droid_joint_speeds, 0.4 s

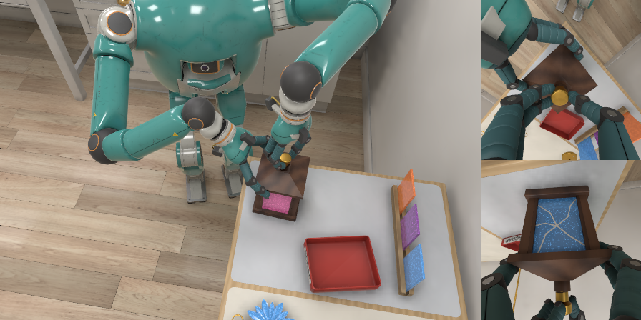R joints 91 32 -34 107 62 -80 -79, 535 101 905, 29 66 -69, -91 41 0, 110, tips 0 -65 145, 12 60 146, -12 63 147. L joints 156 58 -111 87 -55 84 163, 548 130 975, 0 0 -100, -39 92 0, 19, tips 0 18 145, 12 -17 146, -12 -18 146. Torso joints 330. Base. Camera 1018 -67 1691, -55 11 -83, 17 98 1

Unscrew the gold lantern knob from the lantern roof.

[0.00, 0.00, 0.00, 0.00, 0.00, 0.00, 0.00, 0.25, 0.000, 0.000, 0.000, 0.000, 0.000, 0.000, 0.000, 0.000, 0.000, -0.04, 0.02, 0.07, 0.02, -0.06, 0.02, -0.36, 0.87, 0.000, 0.028, 0.010, 0.000, -0.022, 0.008, 0.000, -0.023, 0.007, 0.000, 0.000, 0.000, 0.000]
